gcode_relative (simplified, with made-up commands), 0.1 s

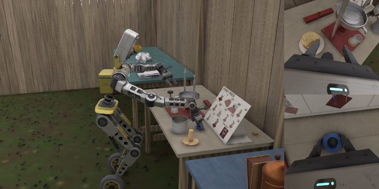R 670 -311 16, 35 13 -93, 35 -94 0, 60. L 481 194 190, 62 -43 -66, -57 -82 0, 74. Base. Camera 413 -2215 946, -8 94 -33, 100 8 -3

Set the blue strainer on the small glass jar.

T1 G91 G1 X-0.5 Y-0.3 Z0.2 A-0.1 B0.2 C0.1 S55.0
